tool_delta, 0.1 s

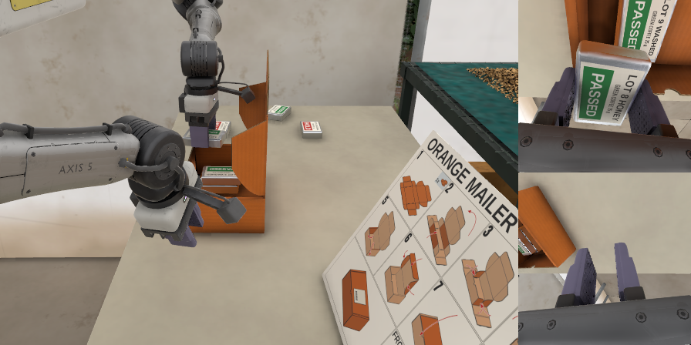R -104 399 598, 17 90 41, -23 44 -87, 24. L -121 427 1012, 0 100 0, -14 0 -99, 56. Base. Camera 539, 0 46 89, 100 -1 0

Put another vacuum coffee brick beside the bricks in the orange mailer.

R501500500 L524560500500500494498 B500500500
